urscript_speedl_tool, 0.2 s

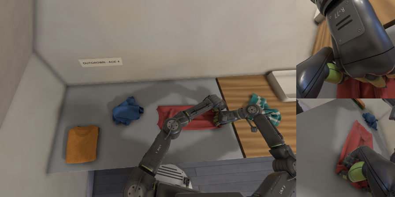R 468 903 283, -5 100 -1, -100 -5 -3, 9, tips 15 33 125, 21 58 125, 4 57 125, -12 53 122, -28 55 110. L 468 904 380, -3 100 3, -94 -2 -34, 8, tips 14 -35 124, 21 -59 126, 4 -57 125, -13 -55 122, -27 -57 109. Base. Camera 920, 0 89 46, 100 0 0

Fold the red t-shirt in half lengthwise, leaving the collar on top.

speedl(in_tool([0.000, 0.000, 0.000, 0.00, 0.00, 0.00]), a=5) # right
rq_move(255) # right
set_thumb([0.000, 0.015, -0.002]) # right
set_index([0.000, -0.017, 0.001]) # right
set_middle([0.000, -0.011, -0.003]) # right
set_ring([-0.001, -0.013, -0.005]) # right
set_little([0.000, -0.019, -0.005]) # right
speedl(in_tool([-0.004, 0.007, -0.005, 0.00, -0.01, 0.00]), a=5) # left
rq_move(255) # left
set_thumb([0.004, -0.011, 0.000]) # left
set_index([0.000, 0.017, -0.003]) # left
set_middle([0.000, 0.011, 0.001]) # left
set_ring([0.000, 0.016, 0.000]) # left
set_little([0.002, 0.016, 0.000]) # left
set_base([0.000, 0.000, 0.00])
